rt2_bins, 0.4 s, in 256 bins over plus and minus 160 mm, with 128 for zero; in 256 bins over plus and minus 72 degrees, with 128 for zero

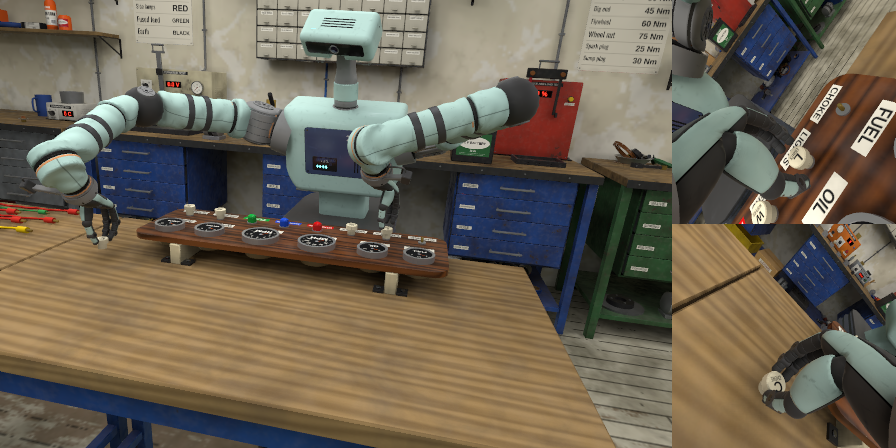R 503 -439 41, 0 0 -100, -100 9 0, 19, tips 13 24 104, 20 56 105, 6 56 105. L 344 154 101, 0 0 -100, 97 -25 0, 36, tips 13 -15 104, 20 -63 105, 5 -63 105. Base. Camera 1295 215 390, -94 -17 -30, -20 98 6

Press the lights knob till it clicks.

0 128 127 133 128 128 128 241 128 128 128 128 128 128 128 128 128 137 125 128 128 128 128 141 128 128 128 128 128 128 128 128 128 128 128 128
